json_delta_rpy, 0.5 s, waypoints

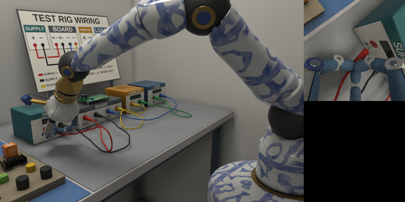R 581 370 47, 56 5 -83, 49 -83 28, 1, tips 0 -9 133, 6 3 130, -7 6 134. Base. Camera -138 631 323, 72 -65 -25, -67 -74 0

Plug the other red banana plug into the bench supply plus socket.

{"arm": {"position": {"x": 8.4, "y": -3.5, "z": -4.9}, "rotation": {"roll": 0.3, "pitch": -0.3, "yaw": 0.0}, "grip": 0.00, "thumb": {"thumb_x": 0.0, "thumb_y": 7.1, "thumb_z": -5.1}, "index": {"index_x": -4.1, "index_y": -2.0, "index_z": -2.9}, "middle": {"middle_x": 8.9, "middle_y": -7.9, "middle_z": -7.8}}, "base": {"forward": -0.1, "left": -0.1, "turn_left": 0.0}}
